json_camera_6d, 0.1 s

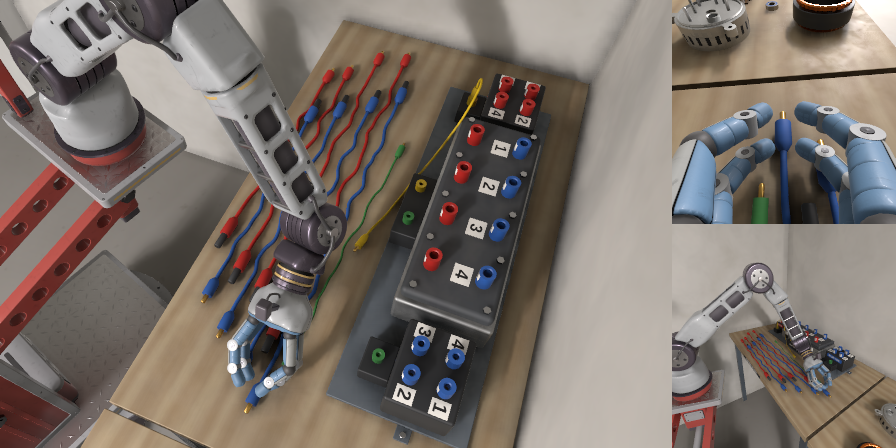R -121 235 808, -35 94 5, -91 -35 24, 18, tips 18 -17 146, 18 17 147, -18 18 146, -18 -17 147. Base. Camera 852, 1 -53 -85
{"arm": {"position": [-0.121, 0.235, 0.808], "rotation": [-0.241, -0.040, -0.970, -0.907, -0.347, 0.239], "gripper": 0.018, "thumb": [0.018, -0.017, 0.146], "index": [0.018, 0.017, 0.147], "middle": [-0.018, 0.018, 0.146], "ring": [-0.018, -0.017, 0.147]}, "base": [0.000, 0.000, 0.000]}

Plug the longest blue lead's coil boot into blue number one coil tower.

{"arm": {"position": [-0.120, 0.241, 0.818], "rotation": [-0.241, -0.040, -0.970, -0.907, -0.347, 0.240], "gripper": 0.000, "thumb": [0.018, -0.009, 0.143], "index": [0.018, 0.005, 0.142], "middle": [-0.018, 0.007, 0.141], "ring": [-0.018, -0.005, 0.142]}, "base": [0.000, 0.000, 0.000]}
